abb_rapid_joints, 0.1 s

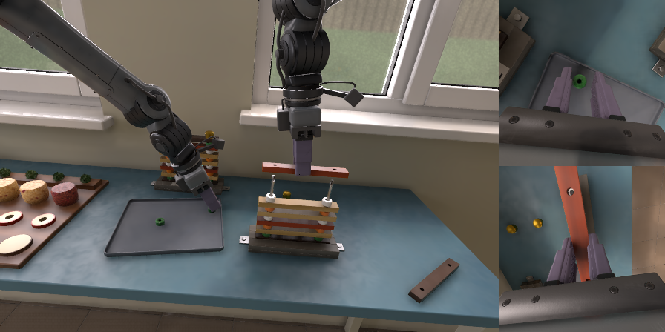R joints 89 -5 -119 108 -70 -5 111, 276 8 206, -4 -14 -99, -100 0 4, 21. L joints 48 52 -103 95 -21 -12 -129, 375 204 36, 18 -40 -90, -91 -42 0, 30. Torso joints 552. Base. Camera -188 110 429, 89 0 -45, 4 -100 6
T_ROB_R: MoveAbsJ [88.5,-5.0,-118.5,107.5,-69.7,-4.5,111.2], vmax, fine, tool0;
T_ROB_R: g_MoveTo 20.8;
T_ROB_L: MoveAbsJ [48.3,52.3,-103.1,94.9,-20.9,-12.2,-129.2], vmax, fine, tool0;
T_ROB_L: g_MoveTo 29.5;
Set_torso [551.5];
Set_base [0.0,0.0,0.0];

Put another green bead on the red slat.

T_ROB_R: MoveAbsJ [87.5,-5.3,-119.3,106.5,-69.3,-5.3,110.9], vmax, fine, tool0;
T_ROB_R: g_MoveTo 0.0;
T_ROB_L: MoveAbsJ [48.2,52.3,-103.1,95.0,-20.8,-12.4,-129.2], vmax, fine, tool0;
Set_torso [552.4];
Set_base [0.0,0.1,0.0];
